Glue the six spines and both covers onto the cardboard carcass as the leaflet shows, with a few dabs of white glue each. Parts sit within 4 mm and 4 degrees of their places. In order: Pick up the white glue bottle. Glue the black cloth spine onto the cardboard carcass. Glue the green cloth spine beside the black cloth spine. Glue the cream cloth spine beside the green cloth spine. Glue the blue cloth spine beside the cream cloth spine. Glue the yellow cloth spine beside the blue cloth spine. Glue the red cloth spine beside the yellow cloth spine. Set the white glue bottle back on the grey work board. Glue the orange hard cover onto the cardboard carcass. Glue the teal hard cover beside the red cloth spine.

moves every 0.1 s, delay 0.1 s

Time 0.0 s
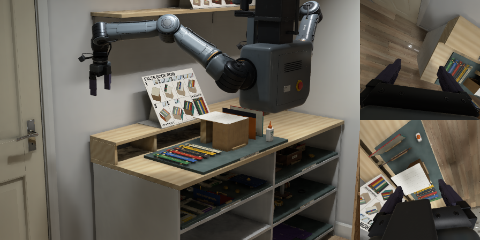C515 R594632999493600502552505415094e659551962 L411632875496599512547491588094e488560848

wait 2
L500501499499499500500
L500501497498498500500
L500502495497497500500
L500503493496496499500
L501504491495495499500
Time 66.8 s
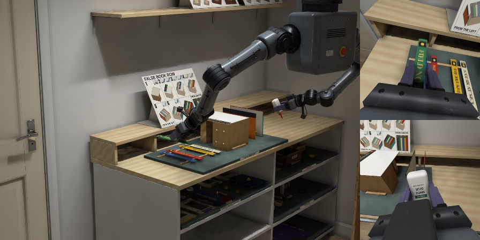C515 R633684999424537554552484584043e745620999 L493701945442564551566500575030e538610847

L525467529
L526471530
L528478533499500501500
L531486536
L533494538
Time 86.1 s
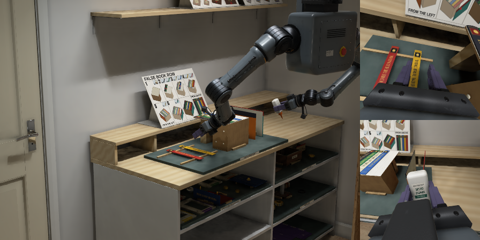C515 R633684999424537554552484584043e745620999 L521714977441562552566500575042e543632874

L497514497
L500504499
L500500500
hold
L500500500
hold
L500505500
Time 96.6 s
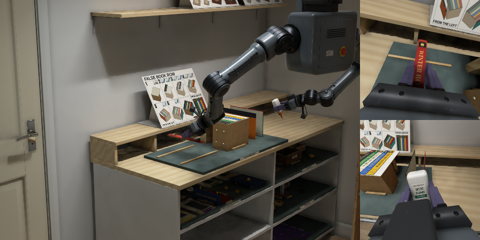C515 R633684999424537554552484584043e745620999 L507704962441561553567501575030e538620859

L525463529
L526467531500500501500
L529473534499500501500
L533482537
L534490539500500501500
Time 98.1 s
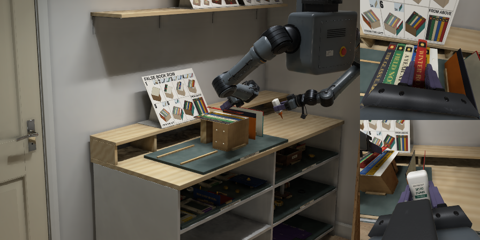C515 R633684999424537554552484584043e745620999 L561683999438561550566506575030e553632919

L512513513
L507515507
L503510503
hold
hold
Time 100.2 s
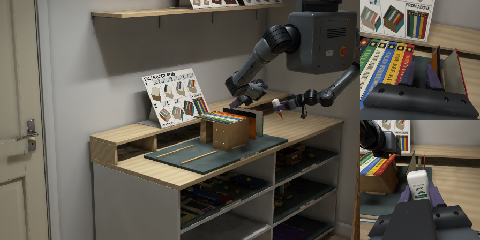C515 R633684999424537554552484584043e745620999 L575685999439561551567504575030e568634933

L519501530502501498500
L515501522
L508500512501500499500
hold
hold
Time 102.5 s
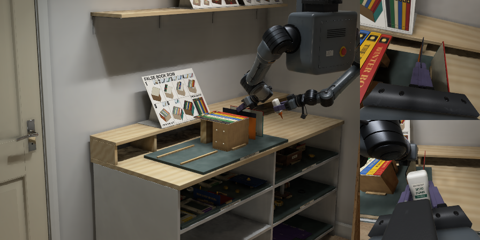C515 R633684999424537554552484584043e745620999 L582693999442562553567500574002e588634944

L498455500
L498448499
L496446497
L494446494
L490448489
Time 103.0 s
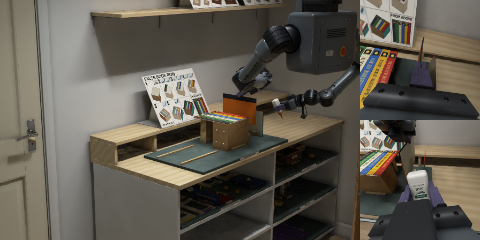C515 R633684999424537554552484584043e745620999 L582669999442562553567500574002e576629943

R499500500499500501500 L485452483
R496501499496501504500 L477464473500499501500
R494501499492503507500 L471477465
R491502498489504510500 L467489459499500501500
R490502499487504512500 L466497457
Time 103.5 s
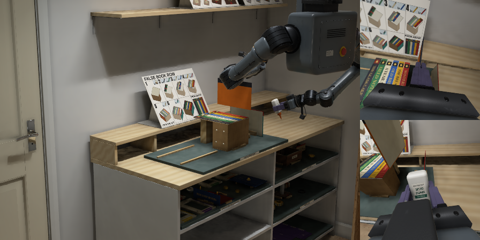C515 R632685999423536553554493584043e745621999 L572647999441561553567500574002e560626935

R490503499487504513500 L465500456499499501500e471501460
R490502499487504512500 L465500457
R490502499487504512500 L466501457
R490503498487504512500 L466501456499500501500
R490503499487504512500 L466500456
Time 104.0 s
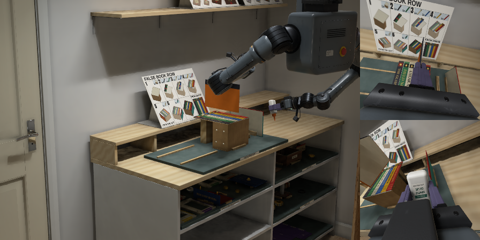C515 R626686999419531551558527577043e742626999 L553646999441561552567502574002e545628910

R489501499486504513500 L466501458499499501500
R490502499486504512500e492508497 L467508460
R491502499487505512500e491509497 L471518463
R491502500487505512500 L482533477
R490503499487504512500 L494547492e500499487
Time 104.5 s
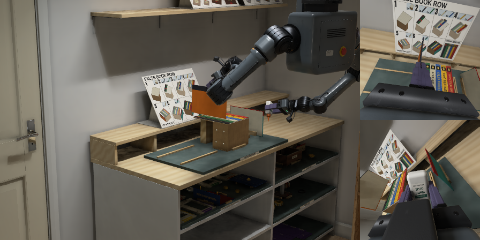C515 R620687999417524550554559561043e738631999 L535650993440562551566503575002e545634881

R487502501487504512500 L499552501e498498500
R481504502488504512500 L503553503e503504505
R469509505490503509500 L504551503e508509507
R458512509493502506500 L504545503e511511507
R459511510497501503500 L503536503
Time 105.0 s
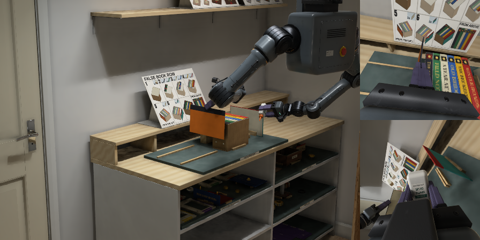C515 R610691999416518551542581540043e730639999 L534678992439561551566504575002e547636880

R468509507 L503528502
R484506503 L502516501
hold
R500500500
hold
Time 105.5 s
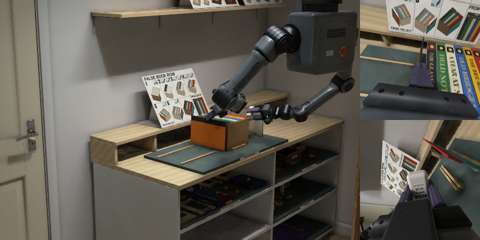C515 R596695999416517552540583538043e718644999 L535691993440562551566503575002e550639882

hold
hold
L500506500
L500511500500500500511
L501508499
hold
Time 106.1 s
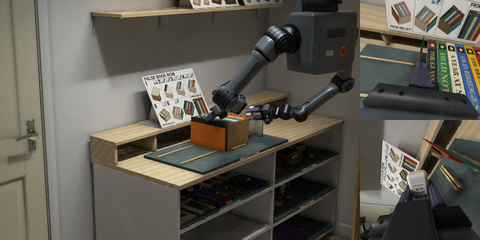C515 R596695999416517551540583538043e718644999 L535693993440562551566503575002e551640882

hold
hold
hold
R495502494 L499493501
R491504489 L499486501
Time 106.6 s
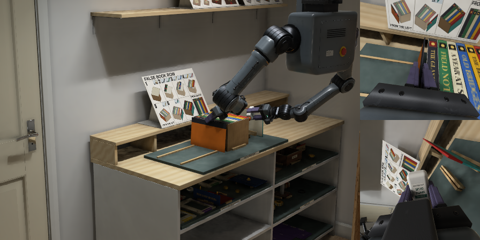C515 R596695999416517551540583538043e718644999 L535694993440562551566503575013e551640882

R492503491 L499481500
R497501500 L499480498500501500500
R495499516 L492487489500507500500
R488499527e489495510 L484497478499513500503
R479500520e481498507 L486507477499516499500
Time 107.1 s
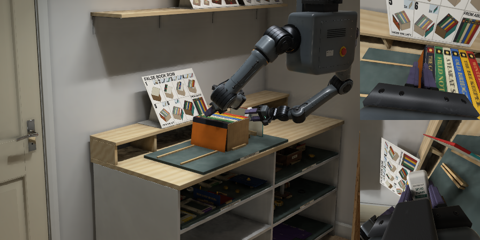C515 R592696999416517552540583538043e714646999 L534685991442562553570503572013e548637876

R476500508e478502500 L494515484500518498500
R485500501e486502498 L500522488500518498500
R496503501e495502499 L503526491500518498500
R506519507e496504495 L506527493500519497500
R509535510e490507489 L505528494499518498500
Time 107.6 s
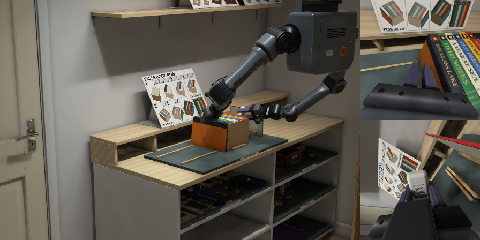C515 R584696999416517552540583538043e706646999 L531694983463563568589502545016e545629860

R501536501e482510483 L506534497499515499500
R493529491e478511481 L508541501500512499500
R494517491 L508541504500507499500
R501506497 L507534507
R517500498 L506519506
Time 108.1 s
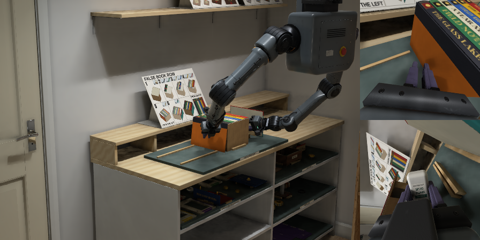C515 R584712999416517551540583538043e698650999 L535716982484564575598500521016e548634865

R529499492
R523501482 L500501499
R510500477
R502499484 L501499503
R503499495 L505499506
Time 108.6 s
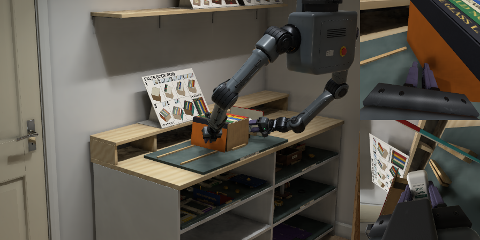C515 R593712999416517551540583538043e708651999 L536719983484564575598500522016e548635866

R516493503503501500500e512496506 L507500509
R529486504507502499500e523493509 L507500508
R535483500511504497500e525495503 L507501506
R535483494515505497500e521498496 L506501505
R534483491517506497500e517500493 L504501504
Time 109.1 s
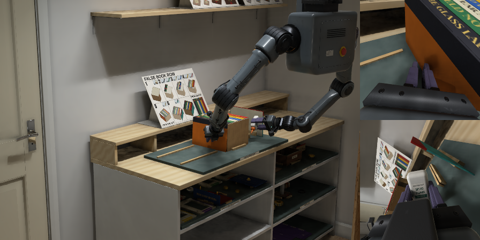C515 R604707999418514556544578544043e716649999 L539718987483564575598500522015e549636868

R533483491516506497500 L504501504
R531484492515505498500
R526487494516504496500e514501489
R515493496524502484500e511502487
R504498499534501472500e505502493
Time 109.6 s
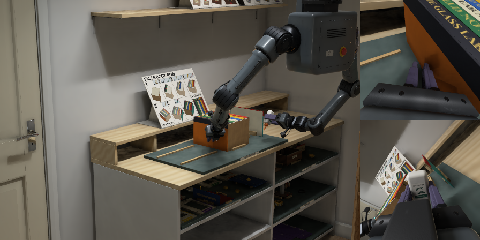C515 R621698999424501566554559561043e726648997 L540719988483564575598500522015e550637869

R500499500538500468500e499501499
R499499501538500467500e500500500
R500500501538500466500
R500500500538500466500e501500499
R501500500538500467500
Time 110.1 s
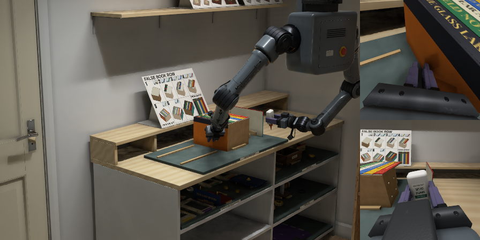C515 R622698999425500566561461569043e727649996 L540719988483564575598500522015e550637869

R500500499538500467500e501501498 L500500500
R500499501539500466500 L498500497
R500500500538500466500 L495498493500500500540
R500500500538500467500e499500501 L490490486501500500540
R500500500538500467500e501501496 L487481480501500500540
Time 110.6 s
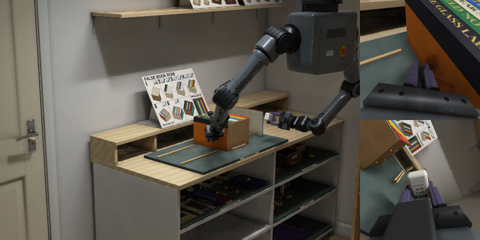C515 R623698999425500566512402514043e727649996 L539718986483564575598500522016e548635866

R500500499538500466500 L492470478501500501540
R500500500539500466500e500501498 L500461480502500501540
R500500501539500467500 L504458481503500500540
R500500499538500467500e500501498 L504458480503500500538
R499499500538500466500 L504457481503500501500
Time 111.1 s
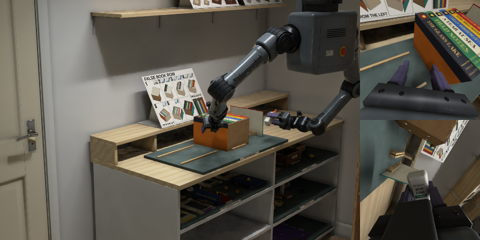C515 R623698999425500566458424451043e727649996 L537701976483562577598500522056e543624854

R500503500536500468500 L505458481503500501500
R500515501527500477500e493507491 L504458482503500501500
R500529500516500487500e488513480 L504461482503500500500
R500535498510500491500 L503467484
R500532500508500492500 L503475489502501500500
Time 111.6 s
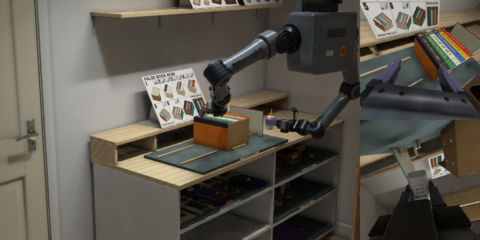C515 R623705999425500566435488425043e724651992 L539677965482557580598500522094e538604841

R500524501505500495500 L501486496
R501517500502500498500 L501497499
R501515500
R500514500500500499527
R500508500
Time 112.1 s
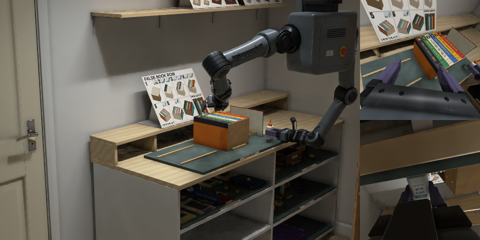C515 R623719999425500566434500425043e713656983 L540671962482556581598500521094e537596839

hold
L500500500
R500501500
hold
hold
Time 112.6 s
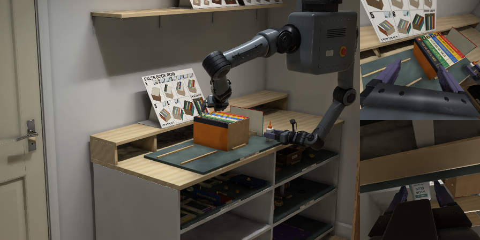C515 R623720999425500566434500425070e713657983 L540671962482556581598500521094e537596839

hold
R501486500497501497500e518491520
R502472499494501493500e535481537
R505463499492500491500
R505460496491499490460
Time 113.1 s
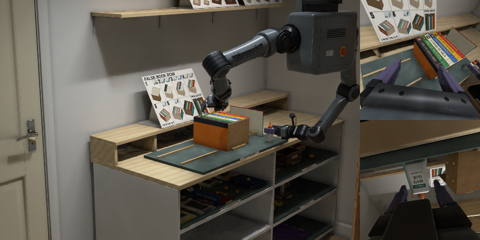C515 R623712999426510566433500426070e721653991 L540671962483556581598500521094e537596839

R501457499490500489500
R497456505489500488500
R488462517489499488500
R479474529490499489500
R474483538490500490500
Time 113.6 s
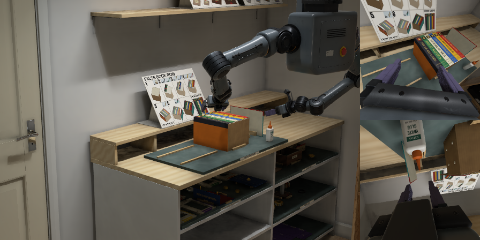C515 R621690999431539561434500425038e736637999 L540671962483556581598500521094e537596839

R472489541491500490500
R472491542492500491500
R473493542492500491500
R473494540492500492500
R471496538493500493500
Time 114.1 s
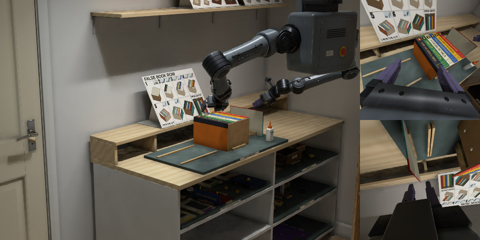C515 R606685999441560554433500426030e727629999 L540671962482556581598500521094e537596839

R473500530495499495500
R477503521
R487503512
hold
hold
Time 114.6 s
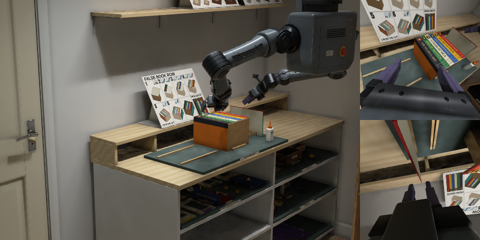C515 R594685999444566550433500425030e712629999 L540671962482556581598500521094e537596839

R500501499
hold
R500507500
R500517501
R500521500
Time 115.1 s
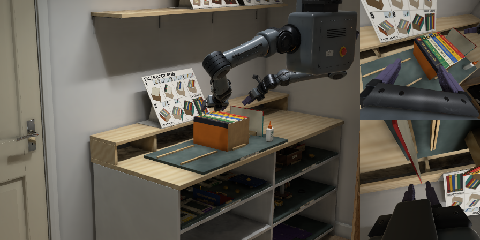C515 R594689999444566550433500425030e712630999 L540671962482556581598500521094e537596839

R500518500
R501511501
hold
R500500500
R500500500500500500470
hold
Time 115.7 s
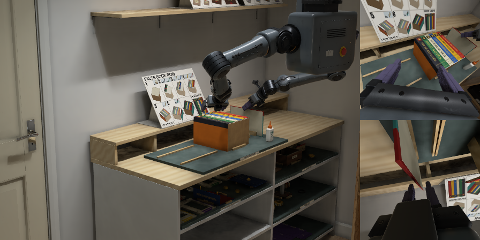C515 R594694999444566550433500425030e711631999 L540671962482556581598500521094e537596839

R500500500
hold
hold
hold
hold
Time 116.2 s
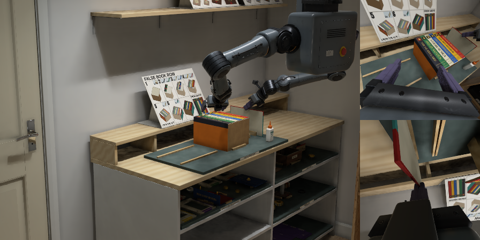C515 R594694999444566550433500425002e711631999 L540671962482556581598500521094e537596839

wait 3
R499500499
hold
hold
R499486499
R498472497
R492468490500500500500
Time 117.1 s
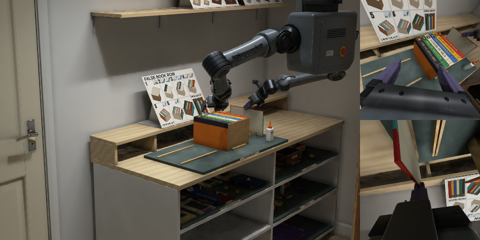C515 R594692999444566550433501425002e711631999 L540671962482556581598500521094e537596839

R485472479
R479484468501500500500
R475496462
R472501459501500499500
R473503460
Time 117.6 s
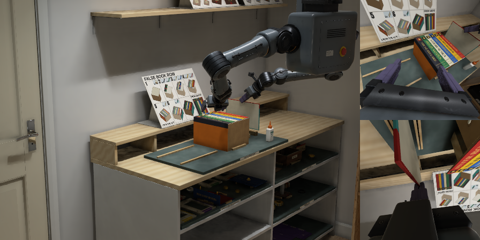C515 R585681999444566551434502425002e706632999 L540671962482556581598500521094e537596839

R476510465501500499500
R481517472
R488520483501500500500
R495521492
R498513498
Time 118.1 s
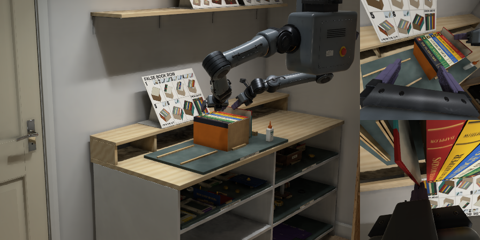C515 R574689999445565552433504425002e691634999 L540671962482556581598500521094e537596839

hold
R500500500
hold
hold
hold
R500505500
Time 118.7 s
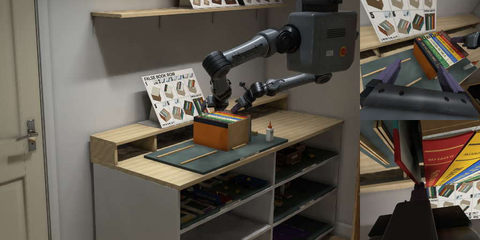C515 R573691999445565552434504425002e691635999 L540671962482556581598500521094e537596839

R501510500500500500511
R501508499
hold
R500500500
hold
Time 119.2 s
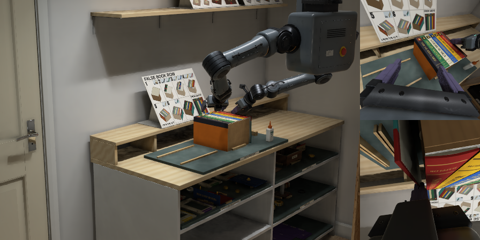C515 R573694999445565552434504425009e690635999 L540671962482556581598500521094e537596839

hold
hold
hold
R499493500
R499486500
R500481500
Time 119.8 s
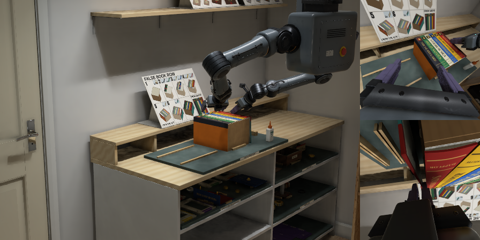C515 R573692999445565552434504425013e690635999 L540671962482556581598500521094e537596839

R502480502
R511488510499494500500
R520497518499487500503
R522507516499483501500
R516515508499482501500
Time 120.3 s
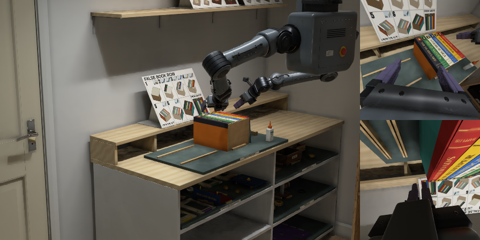C515 R579685999439566544444503417013e699632999 L540671962483556581598500521094e537596839

R510522501499482501500
R507525498499482501500
R508526497499482501500
R507527496499482501500
R504534493499485501500
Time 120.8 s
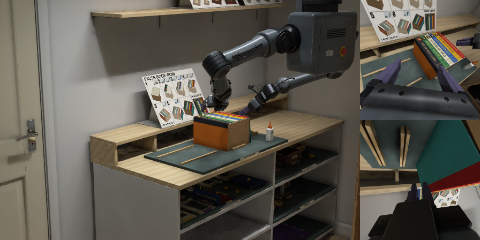C515 R585698999426565519475501403016e708629999 L540671962482556581598500521094e537596839

R499541491499488501500
R496541490
R494534492500498500500
R494519492
R494506492
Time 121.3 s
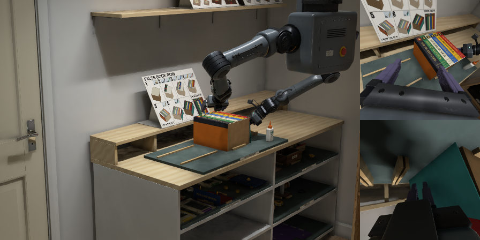C515 R583718999424564507490500400016e702634999 L540671962482556581598500521094e537596839

R494500493
R493500493
R494500493
R495500494
R496500495
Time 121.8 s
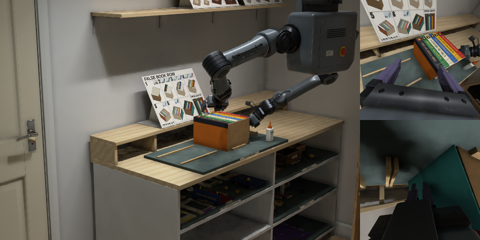C515 R580719999424564508490500401016e698636999 L540671962482556581598500521094e537596839

R497500497
R497500497
hold
hold
hold
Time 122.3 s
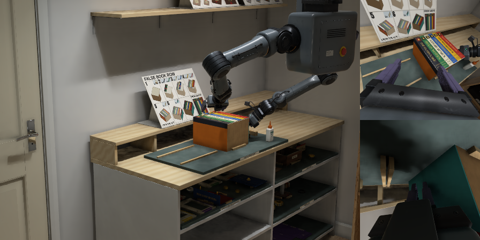C515 R579719999424564508490500401015e698636999 L540671962482556581598500521094e537596839

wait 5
R500500500
R503500503
R506499506500500500540
R513491512500500500540
R518480515500500501540
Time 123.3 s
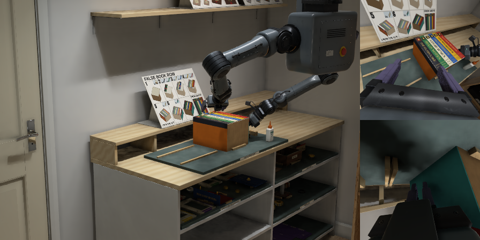C515 R581718999424564507490500401016e699635999 L540671962482556581598500521094e537596839

R521469511501500502540e532488510
R521462502500500502540
R521459497500500502540
R520457499500500503531
R520457498500500503500
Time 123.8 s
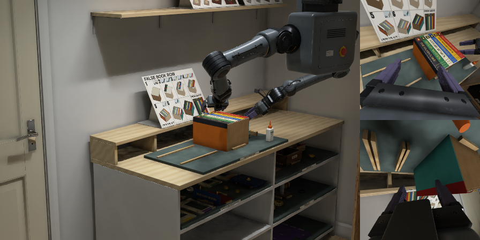C515 R593696999421561508489500401092e719625999 L540671962483556581598500521094e537596839

R519458497500500503500
R519459498500500503500
R518461499500499503500
R515467499500499503500
R511475498500500502500
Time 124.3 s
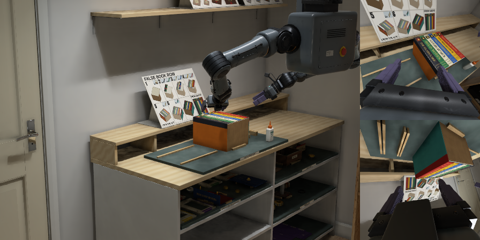C515 R603675999418557508490500401094e732616999 L540671962483556581598500521094e537596839

R506487498
hold
hold
hold
hold
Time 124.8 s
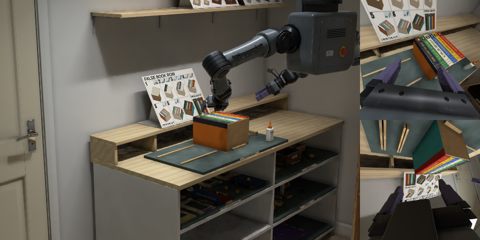C515 R605671999418556508490500401094e736612999 L540671962482556581598500521094e537596839

hold
R500500501
hold
hold
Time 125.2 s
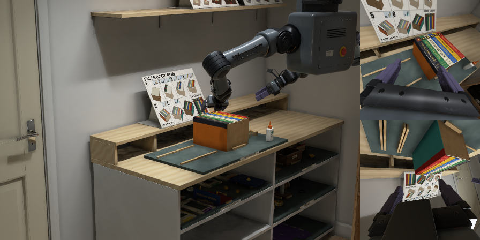C515 R605671999418556508490500401094e736612999 L540671962482556581598500521094e537596839

hold
hold
hold
hold
hold
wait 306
done
